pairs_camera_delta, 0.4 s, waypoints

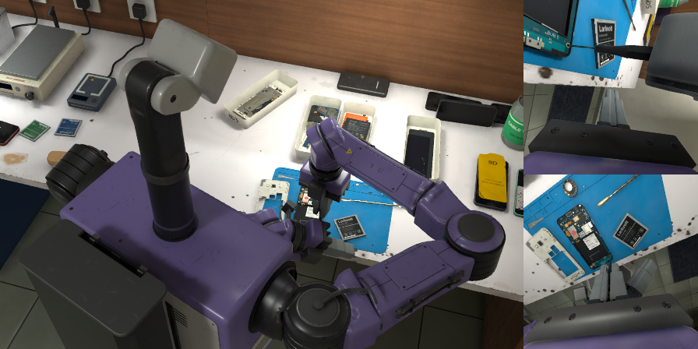R 130 73 1368, 0 66 75, 86 38 -34, 7. L 186 164 1365, 88 26 40, 47 -55 -69, 0. Base. Camera 1165, 0 -66 -75

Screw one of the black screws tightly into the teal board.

R: position x=+0 y=+3 z=+4 rotation rx=+0.1 ry=+40.7 rz=+46.6 grip=-7 | L: position x=+0 y=+0 z=+0 grip=+1 | base forward=+0 left=+0 turn_left=+0.0
